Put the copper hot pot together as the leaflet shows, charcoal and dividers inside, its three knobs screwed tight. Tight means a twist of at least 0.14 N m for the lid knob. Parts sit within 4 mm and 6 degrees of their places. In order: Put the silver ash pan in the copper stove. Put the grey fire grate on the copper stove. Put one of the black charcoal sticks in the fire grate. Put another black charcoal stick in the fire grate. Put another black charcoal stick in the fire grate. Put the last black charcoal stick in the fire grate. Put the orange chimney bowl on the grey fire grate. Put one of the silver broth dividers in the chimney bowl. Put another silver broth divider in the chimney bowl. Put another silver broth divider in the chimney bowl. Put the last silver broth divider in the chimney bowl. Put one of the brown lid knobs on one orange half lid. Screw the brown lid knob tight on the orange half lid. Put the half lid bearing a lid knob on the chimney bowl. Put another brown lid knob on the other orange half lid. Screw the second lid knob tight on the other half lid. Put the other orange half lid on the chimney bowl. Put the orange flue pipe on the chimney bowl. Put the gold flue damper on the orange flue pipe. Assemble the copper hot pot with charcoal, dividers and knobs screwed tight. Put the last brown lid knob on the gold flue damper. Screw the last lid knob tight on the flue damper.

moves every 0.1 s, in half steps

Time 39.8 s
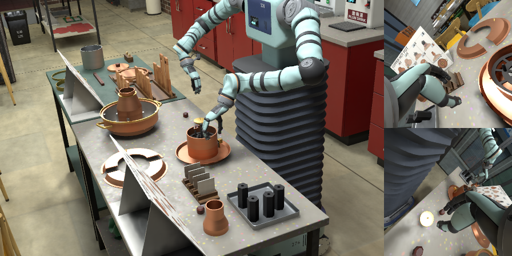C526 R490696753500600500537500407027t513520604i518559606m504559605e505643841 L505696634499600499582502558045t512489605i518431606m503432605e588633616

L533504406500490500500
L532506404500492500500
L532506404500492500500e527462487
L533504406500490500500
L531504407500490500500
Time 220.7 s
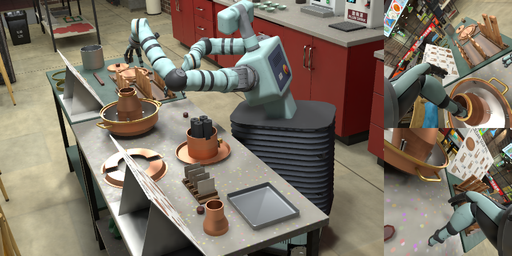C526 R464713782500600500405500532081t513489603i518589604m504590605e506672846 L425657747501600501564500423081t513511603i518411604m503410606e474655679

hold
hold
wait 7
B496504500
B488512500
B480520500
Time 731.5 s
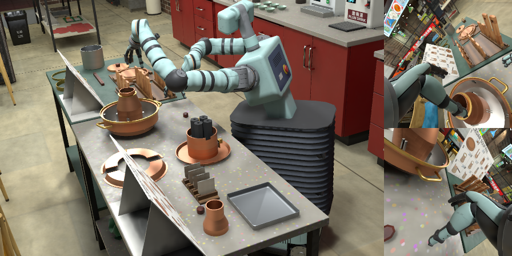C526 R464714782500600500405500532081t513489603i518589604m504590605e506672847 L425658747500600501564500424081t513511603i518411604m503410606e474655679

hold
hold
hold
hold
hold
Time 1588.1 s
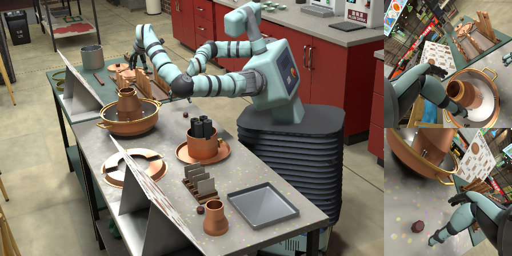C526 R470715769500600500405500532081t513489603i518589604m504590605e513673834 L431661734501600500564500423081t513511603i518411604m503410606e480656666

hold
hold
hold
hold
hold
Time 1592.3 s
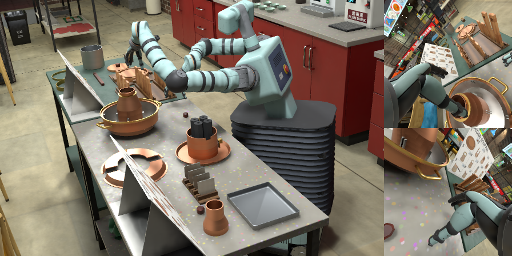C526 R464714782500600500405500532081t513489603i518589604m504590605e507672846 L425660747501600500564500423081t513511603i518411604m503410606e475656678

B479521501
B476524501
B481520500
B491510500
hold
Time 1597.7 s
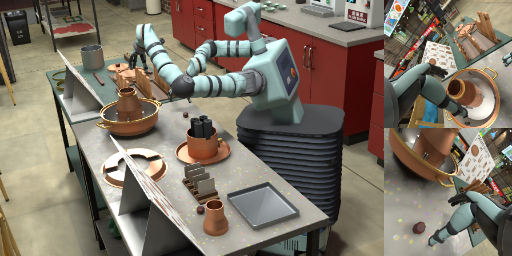C526 R470713767500600501405499532081t513489603i518589604m504590605e512672833 L431659731500600502565501424081t513511603i518411604m503410606e480656665

hold
hold
hold
hold
hold
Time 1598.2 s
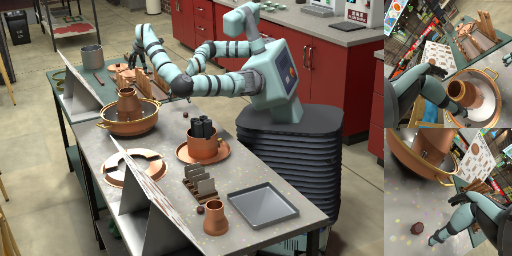C526 R469714769500600500405500532081t513489603i518589604m504590605e512672833 L430660734500600501565500424081t513511603i518411604m503410606e480656665

hold
hold
hold
hold
hold
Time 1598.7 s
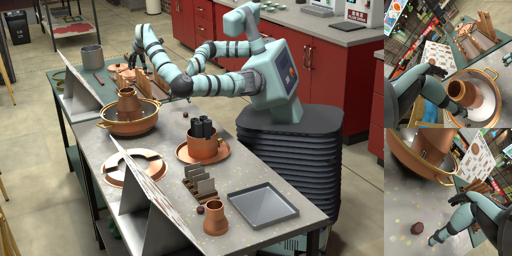C526 R469714769500600500405500532081t513489603i518589604m504590605e512672834 L430660734501600501565500424081t513511603i518411604m503410606e480656665

hold
hold
hold
B503497500
B512488499
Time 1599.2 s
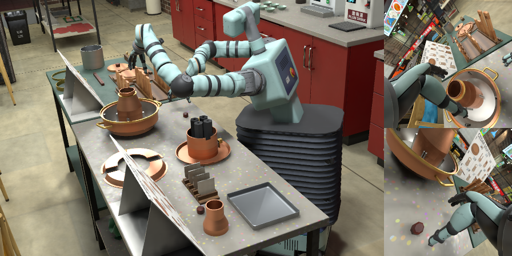C526 R469714769500600500405500532081t513489603i518589604m504590605e511672834 L430660734500600501565500424081t513511603i518411604m503410606e479656666

B521479499
B526475499
B523478499
B513487500
hold
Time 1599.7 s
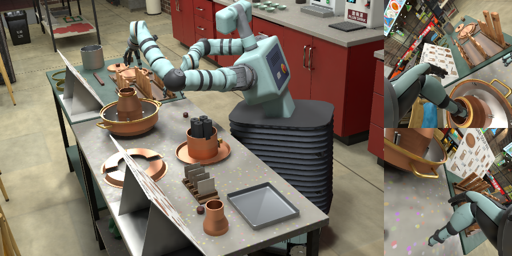C526 R462715786501600499405501532081t513489603i518589604m504590605e506672848 L423661751501600500564499423081t513511603i518411604m503410606e473656680

hold
hold
hold
hold
hold
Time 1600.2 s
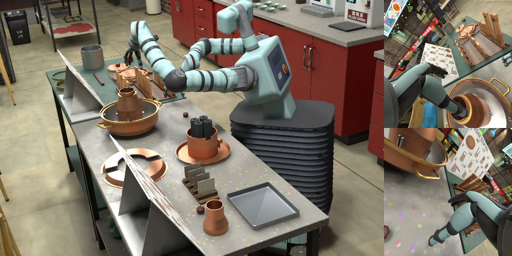C526 R463714784500600500405500532081t513489603i518589604m504590605e506672848 L424660749501600501564500424081t513511603i518411604m503410606e473656680

hold
hold
hold
hold
hold
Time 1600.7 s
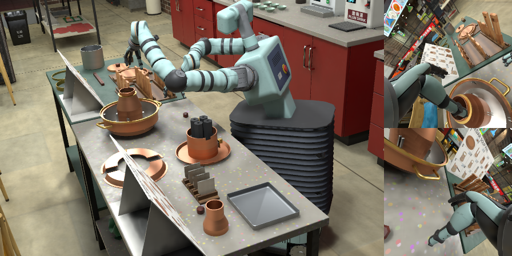C526 R463714784500600500405500532081t513489603i518589604m504590605e506672848 L424660749501600501564500424081t513511603i518411604m503410606e473656680

hold
hold
hold
hold
hold
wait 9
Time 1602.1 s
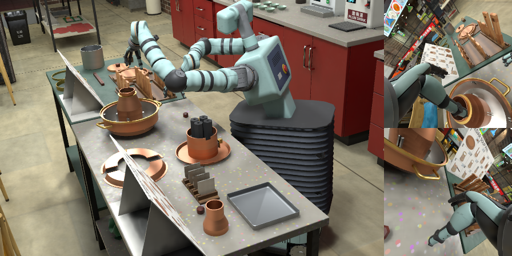C526 R463714784500600500405500532081t513489603i518589604m504590605e506672848 L424660749501600501564500424081t513511603i518411604m503410606e473656680

B496504500
B486514500
B477523499
B475525499
B479521500
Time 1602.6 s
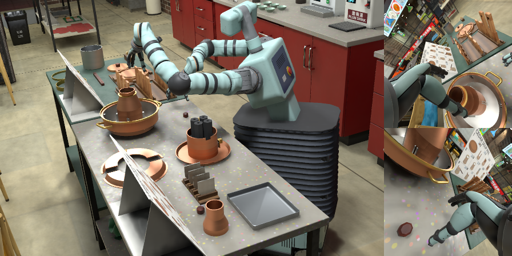C526 R468714772500600500405500532081t513489603i518589604m504590605e510672837 L429660737500600501564500423081t513511603i518411604m503410606e478656669

B488512500
hold
hold
hold
hold
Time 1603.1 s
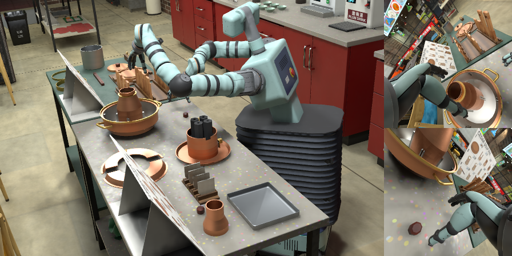C526 R469715770500600499405501533081t513489603i518589604m504590605e512673834 L429661735501600500564499423081t513511603i518411604m503410606e479656666

hold
hold
hold
hold
hold
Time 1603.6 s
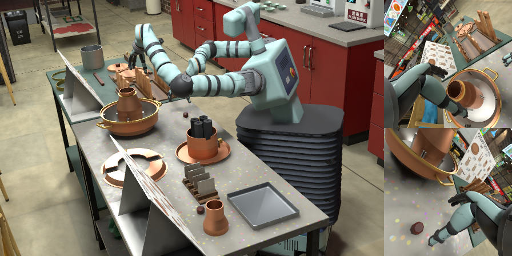C526 R469714769500600500405500533081t513489603i518589604m504590605e512672834 L430660734501600500564500423081t513511603i518411604m503410606e479656665

hold
hold
hold
B502498500
B509490500
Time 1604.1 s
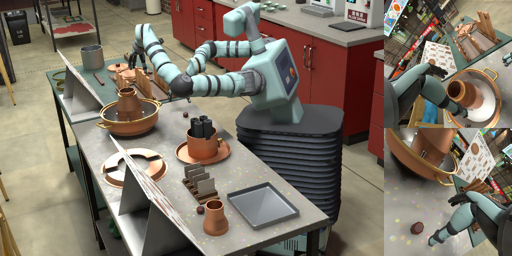C526 R469714769500600500405500532081t513489603i518589604m504590605e512672834 L430660734500600501564500423081t513511603i518411604m503410606e479656666

B518480499
B524474499
B522476499
B514484499
hold
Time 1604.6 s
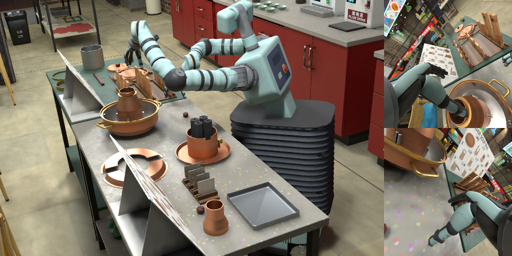C526 R463715786501600499406501533081t513489603i518589604m504590605e507672849 L424661752501600500564499423081t513511603i518411604m503410606e474656680

hold
hold
hold
hold
hold
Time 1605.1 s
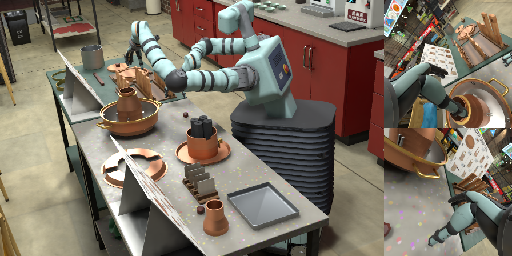C526 R464714784500600500406500533081t513489603i518589604m504590605e507672849 L425660750501600500564500423081t513511603i518411604m503410606e474656681

hold
hold
hold
hold
hold
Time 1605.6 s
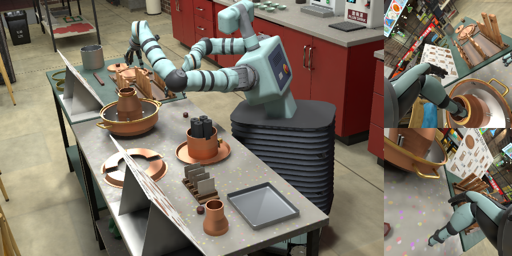C526 R464714784500600500406500533081t513489603i518589604m504590605e507672849 L425660749501600501564500423081t513511603i518411604m503410606e474656680

hold
hold
hold
hold
hold
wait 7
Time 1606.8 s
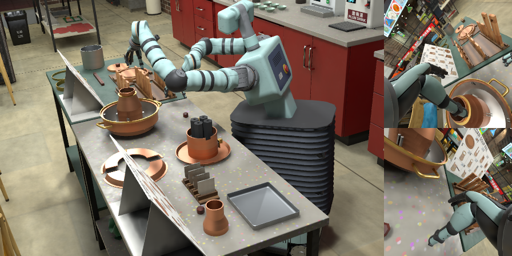C526 R464714784500600500406500533081t513489603i518589604m504590605e507672849 L425660749501600501564500423081t513511603i518411604m503410606e474656680

B497503500
B489512500
B480522501
B476526501
B479522501
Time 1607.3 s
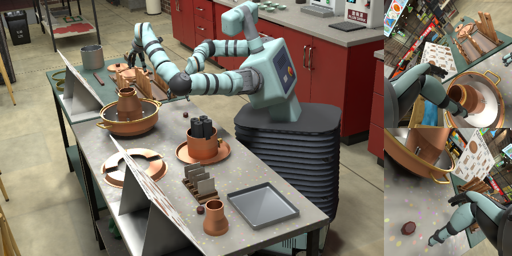C526 R469714771500600500405500533081t513489603i518589604m504590605e511672838 L430660736500600501564501423081t513511603i518411604m503410606e478656669

B488513501
hold
hold
hold
hold
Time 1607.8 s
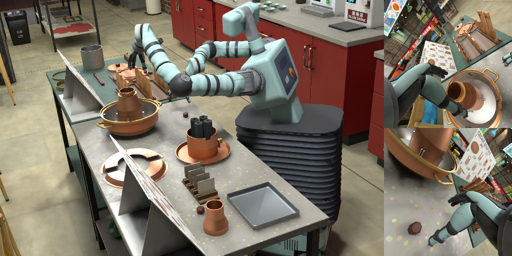C526 R469715770500600499405500533081t513489603i518589604m504590605e512673834 L429660735501600500564500423081t513511603i518411604m503410606e479656666

hold
hold
hold
hold
hold
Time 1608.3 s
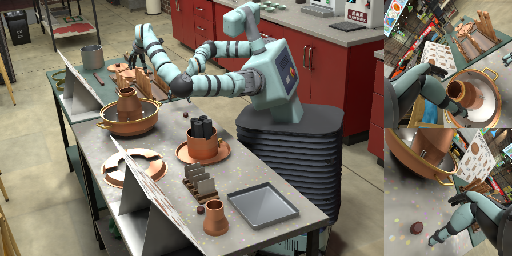C526 R469714769500600500405500533081t513489603i518589604m504590605e512672834 L430660734501600500564500423081t513511603i518411604m503410606e479656666

hold
hold
hold
hold
B505495500
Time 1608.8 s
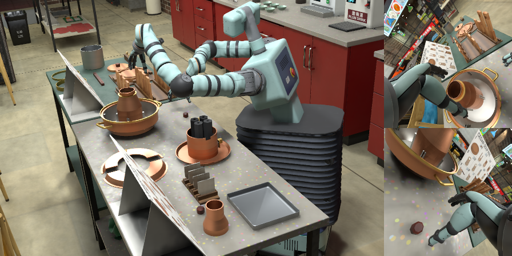C526 R469714769500600500405500532081t513489603i518589604m504590605e512672834 L430660734501600501564500423081t513511603i518411604m503410606e479656666

B514485500
B522476501
B524474501
B518480500
hold
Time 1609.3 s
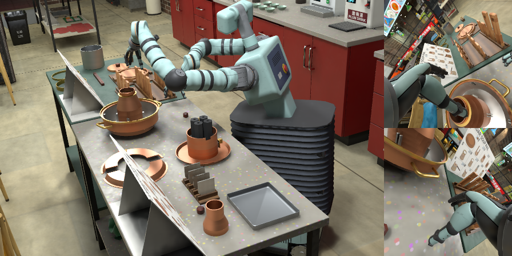C526 R463715785501600499405501532081t513489603i518589604m504590605e507673848 L424661751501600500564499423081t513511603i518411604m503410606e474656679

hold
hold
hold
hold
hold
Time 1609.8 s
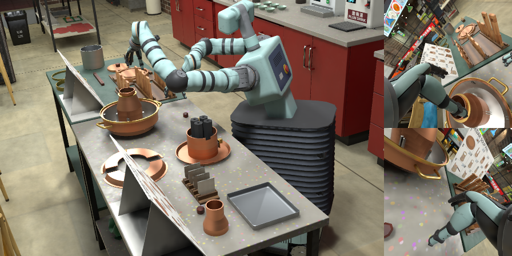C526 R464714783500600500405500532081t513489603i518589604m504590605e507672848 L425660748501600500564500423081t513511603i518411604m503410606e474656679

hold
hold
hold
hold
hold
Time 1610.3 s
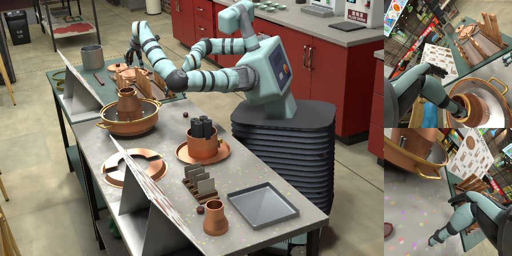C526 R464714783500600500405500532081t513489603i518589604m504590605e507672848 L425660748501600501564500423081t513511603i518411604m503410606e474656679

hold
hold
hold
hold
hold
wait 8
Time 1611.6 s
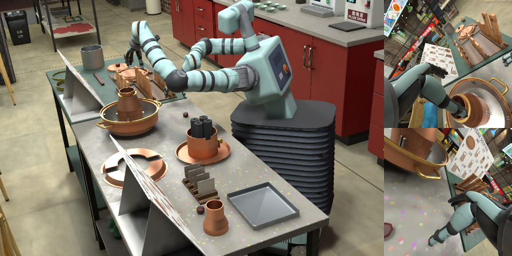C526 R464714783500600500405500532081t513489603i518589604m504590605e507672848 L425660748501600501564500423081t513511603i518411604m503410606e474656679

B495505500
B486515500
B478523501
B476525501
B482519501
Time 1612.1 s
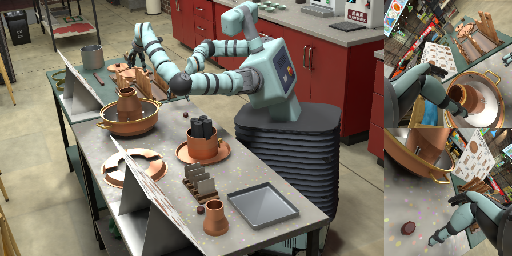C526 R469714771500600500405500532081t513489603i518589604m504590605e511672836 L430660736500600501565500424081t513511603i518411604m503410606e479656668

hold
hold
hold
hold
hold
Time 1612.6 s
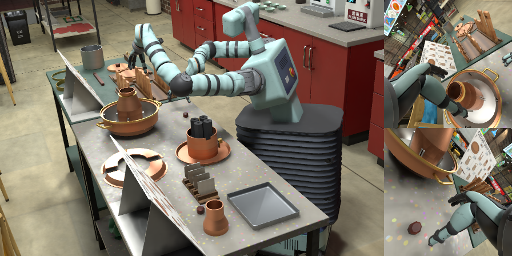C526 R469715770500600499405501532081t513489603i518589604m504590605e512672834 L430660735501600500565500424081t513511603i518411604m503410606e480656666

hold
hold
hold
hold
hold
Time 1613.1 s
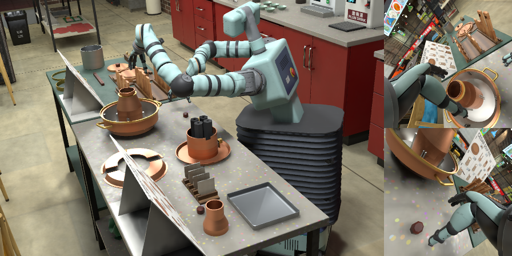C526 R469714769500600500405500532081t513489603i518589604m504590605e512672834 L430660734501600500565500424081t513511603i518411604m503410606e480656665

hold
hold
hold
hold
B505496500
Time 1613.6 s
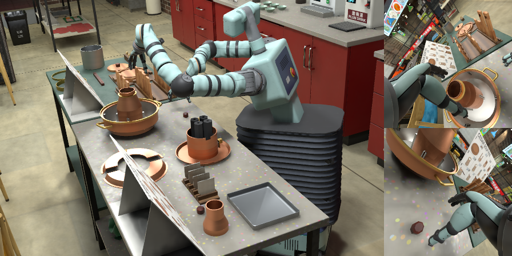C526 R469714769500600500405500532081t513489603i518589604m504590605e512672834 L430660734501600501565500424081t513511603i518411604m503410606e480656665

B514487500
B523478500
B526475500
B522480500
B511490499
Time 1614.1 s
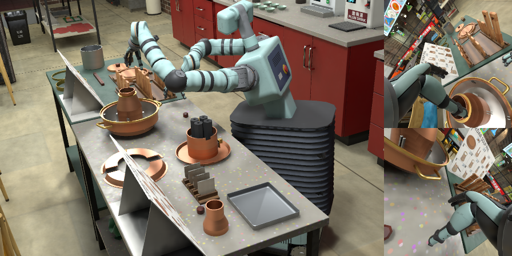C526 R463715784500600499405501532081t513489603i518589604m504590605e506673848 L423661750501600500565499424081t513511603i518411604m503410606e473656679

hold
hold
hold
hold
hold
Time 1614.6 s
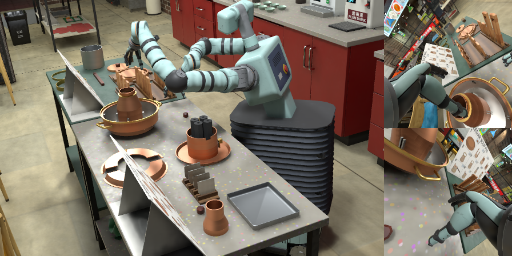C526 R463714783500600500405500532081t513489603i518589604m504590605e506672848 L424660748501600501565500424081t513511603i518411604m503410606e473656680

hold
hold
hold
hold
hold
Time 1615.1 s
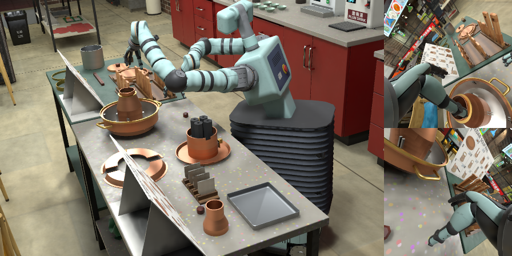C526 R463714783500600500405500532081t513489603i518589604m504590605e506672848 L424660748500600501564500424081t513511603i518411604m503410606e473656680

hold
hold
hold
hold
hold
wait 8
